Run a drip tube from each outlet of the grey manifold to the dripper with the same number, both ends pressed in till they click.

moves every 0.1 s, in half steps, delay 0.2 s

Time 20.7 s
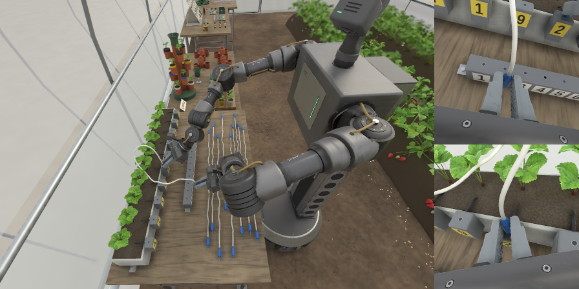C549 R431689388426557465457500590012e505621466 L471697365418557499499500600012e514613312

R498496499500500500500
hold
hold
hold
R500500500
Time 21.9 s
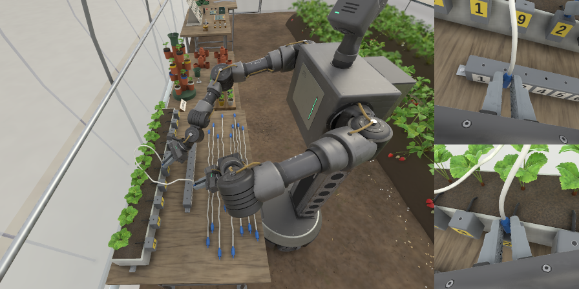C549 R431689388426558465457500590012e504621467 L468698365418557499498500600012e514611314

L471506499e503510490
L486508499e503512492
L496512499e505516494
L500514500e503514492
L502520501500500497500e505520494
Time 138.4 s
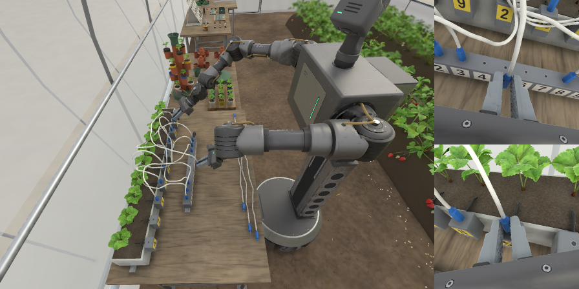C549 R430689473425556465457499590012e522617533 L471697395418558499499500600012e508612356

R500472497
R501456498
R512440504
R524424508
R550448520
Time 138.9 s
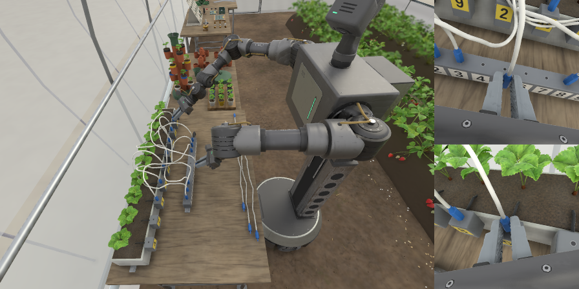C549 R430688474429561465456500590012e522611534 L469698395419558498499501600012e508611356

R554476525
R544492525
R535498521
R524500511
hold
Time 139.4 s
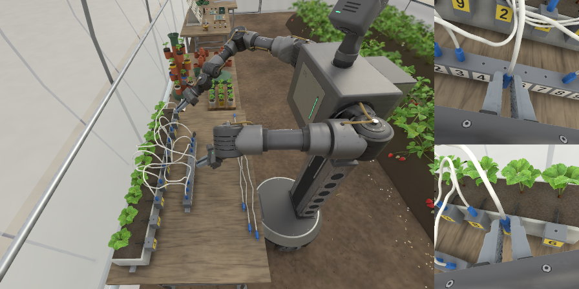C549 R440676478426558464456500590012e531606545 L470697395419558499499500600012e508611356

hold
hold
hold
hold
R500500500
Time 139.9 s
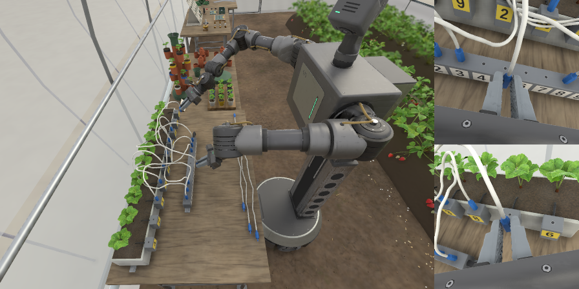C549 R442676479427558464456500590012e532606546 L470697395419558499499500600012e508611356

R500502500
hold
hold
hold
hold
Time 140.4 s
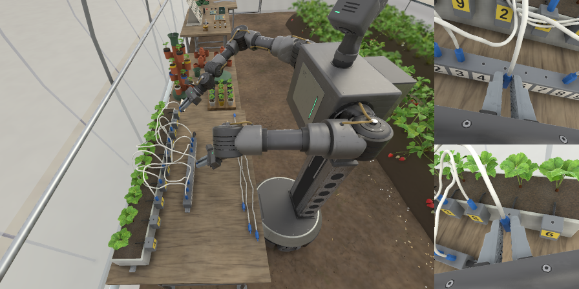C549 R442676479427558464456500590012e532607545 L470697395418558499499500600012e508611356

R486512492
R471526486
R464534481500502500500
R464532481
R464522481
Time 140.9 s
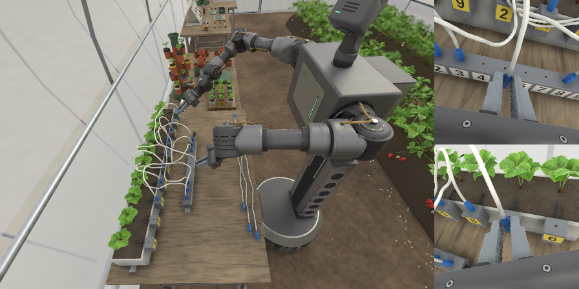C549 R437681477427558464456500590012e528610541 L470697395419558499499500600012e508611356

R466510482e474506468
R474504488e479502475
R485506494e491504488
R497512498e498508496
R502516501e500508497
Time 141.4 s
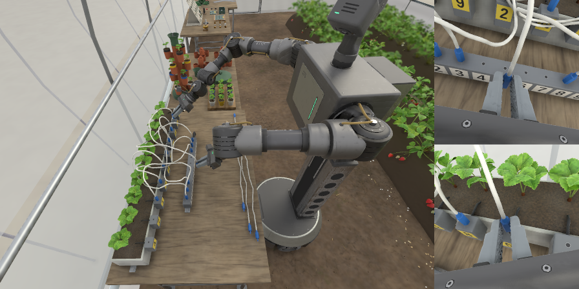C549 R430684473426558465457500590012e522612534 L470697395418558499499500600012e508612356

R502518501
R502526501502500497500
R500534503504500495500
R502544504503500492500
R504550505504500491500
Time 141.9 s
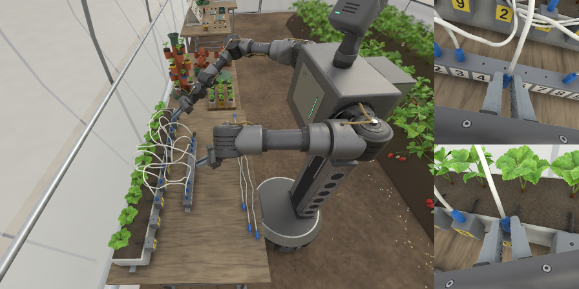C549 R430688474426558465457500590012e522614533 L471697395418558499499500600012e508612356

R504556505507500488500
R505558506
R505556506
hold
hold
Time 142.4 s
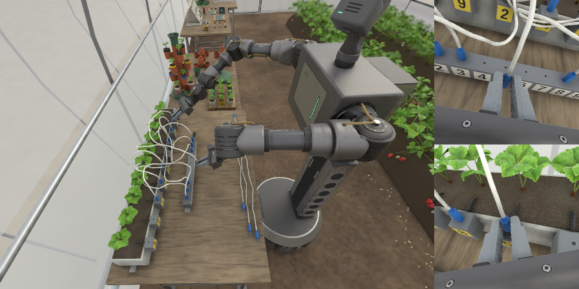C549 R430689473426558465457500590012e521616532 L471697395418558499499500600012e508612356

hold
R505552506
R505556506
R505558506
hold
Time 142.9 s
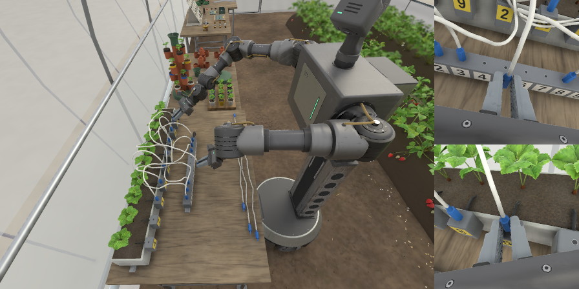C549 R430690473426557465457500590012e521617532 L471697395418557499499500600012e508612356

hold
hold
hold
R502538504502500494500
R500524503501500498500
R500512503501498498500
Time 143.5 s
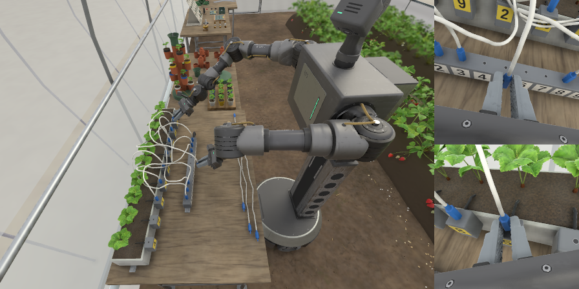C549 R430691473426557465457500590012e522617532 L471697395418558499499500600012e508612356

R500502500502498497510
R500498500501500498508
R500498500501500498500
hold
hold
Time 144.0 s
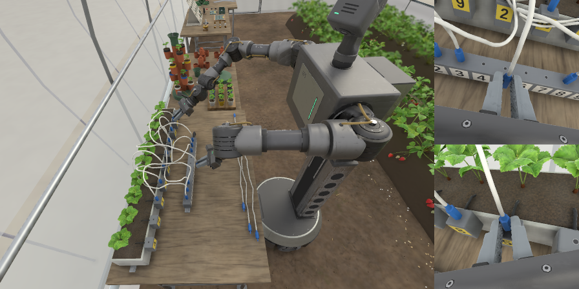C549 R430691474426557465457500590020e522617533 L470697395419558499499500600012e508612356

R498488499
R495476496
R495468496
R495470496
R497482500
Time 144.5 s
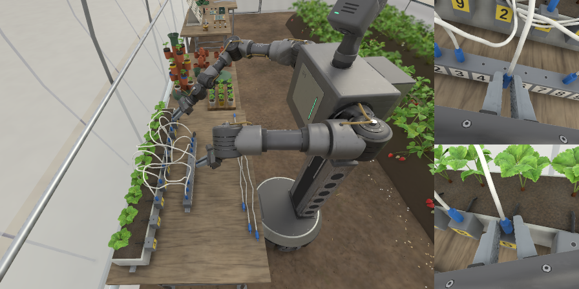C549 R429687473426558465457500590020e522614533 L470697395418558499499500600012e508612356

R498492499
hold
R500500500500500500480
hold
hold
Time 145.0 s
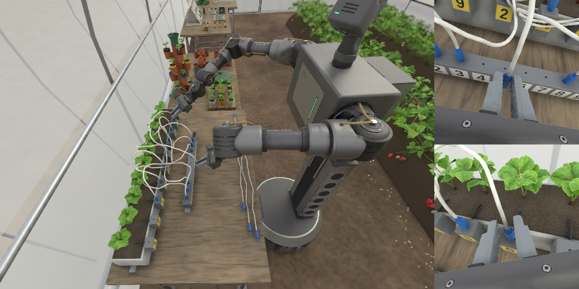C549 R429684473426558465457500590020e522613534 L470697395418558499499500600012e508612356

hold
hold
hold
R500504500
R502520501502500494500e491500488
R502540504504500491500e489504484
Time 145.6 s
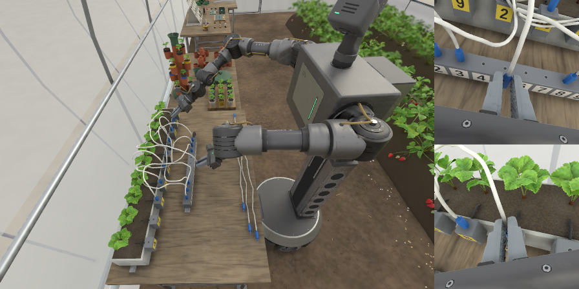C549 R429684473426558465457500590005e522613534 L470697395418558499499500600012e508612356

R504554505506500489500
R505566506507500488500
R504568508
hold
hold
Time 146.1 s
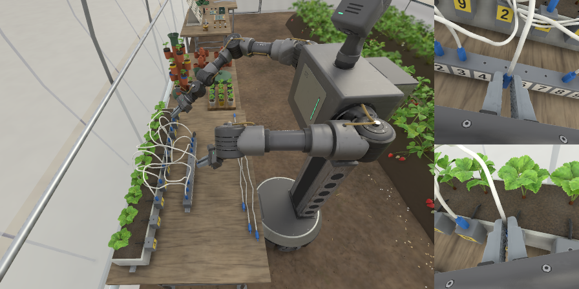C549 R429684473426558465457500590006e521613532 L472696395418557499499500600012e508612356

hold
R502566507
R504568508
R504570508507498483500
hold
R506572509
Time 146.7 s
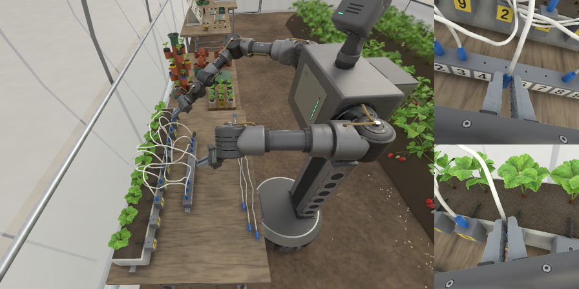C549 R429685473426557465457500590005e521613532 L472696395418557499499500600012e508612356

R506574509
hold
hold
R504546505506500489500
R500520503502500494500
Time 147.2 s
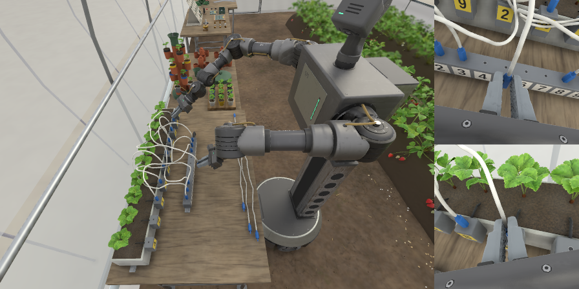C549 R429685473426558465457500590005e521613532 L472696394418557499499500600012e508612356

R497504500500500497500
R498492499500500500500
R498490499500500503500
hold
hold
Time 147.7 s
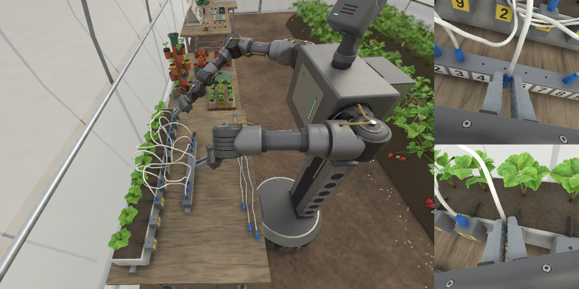C549 R429685473427558465457500590005e522612534 L470697395419558499499501600012e508612356

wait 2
R500494500499500502516
R502498501
R502506501
R503516502
R504526501
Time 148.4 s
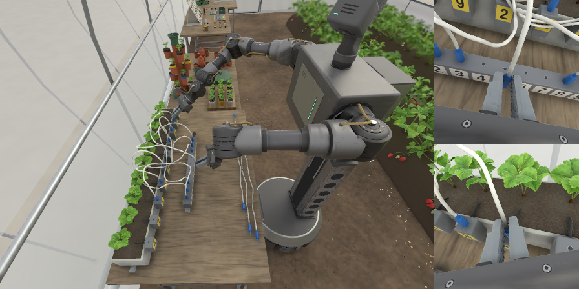C549 R429684473427558465457500590022e522613534 L470697395418558499499500600012e508612356

R503522500
R503514500
hold
R500500500
hold
